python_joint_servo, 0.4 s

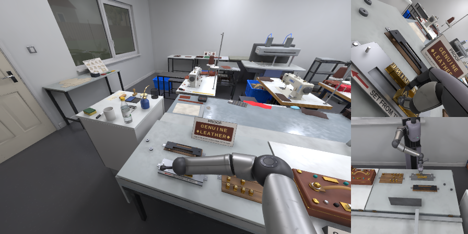R joints 94 27 62 99 -131 -69 106, 536 -40 49, 0 0 -100, 95 -30 0, 5, tips 13 26 104, 14 50 106, 5 38 53, -8 36 47. Torso joints 812. Base. Camera 140 -1 673, 82 0 -57, 0 -100 0
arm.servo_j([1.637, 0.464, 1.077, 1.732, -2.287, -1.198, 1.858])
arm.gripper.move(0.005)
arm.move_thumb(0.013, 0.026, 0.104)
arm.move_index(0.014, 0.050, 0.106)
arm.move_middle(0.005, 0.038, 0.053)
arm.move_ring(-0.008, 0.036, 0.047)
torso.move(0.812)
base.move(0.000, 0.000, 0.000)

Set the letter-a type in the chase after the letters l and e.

arm.servo_j([1.630, 0.458, 1.068, 1.740, -2.319, -1.236, 1.925])
arm.gripper.move(0.000)
arm.move_thumb(0.015, 0.035, 0.102)
arm.move_index(0.015, 0.040, 0.103)
arm.move_ring(-0.008, 0.037, 0.047)
